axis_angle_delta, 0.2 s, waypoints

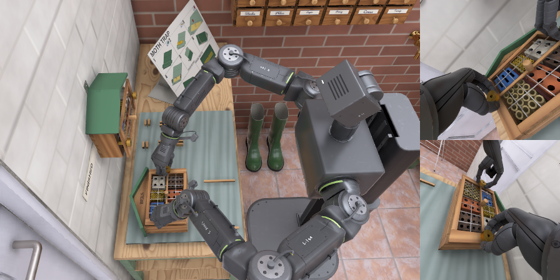R 581 -47 918, 1 1 -100, 52 85 2, 19, tips 12 23 104, 20 56 105, 5 55 105, -8 34 53, -17 33 48. L 581 140 918, 3 0 -100, -100 6 -3, 19, tips 13 -23 104, 19 -55 105, 5 -55 105, -8 -34 53, -18 -33 48. Base. Camera 457 539 1953, -3 -56 -83, -100 4 1

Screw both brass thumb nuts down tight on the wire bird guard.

right position: -0.1 0.1 0.0; rotation: 0.02 -0.02 -1.00 29.0; gripper: 0.5; thumb: 0.2 1.0 -0.2; index: -0.1 -0.6 -0.2; middle: 0.0 -0.5 -0.2; ring: 0.0 0.0 -0.2; little: 0.0 0.0 -0.2
left position: 0.1 0.1 0.0; rotation: -0.02 0.00 -1.00 29.5; gripper: 0.4; thumb: 0.0 -0.8 -0.2; index: -0.1 0.4 -0.1; middle: 0.0 0.5 -0.1; ring: 0.0 0.0 -0.2; little: 0.1 0.0 -0.2
base: 0.0 0.0 0.0
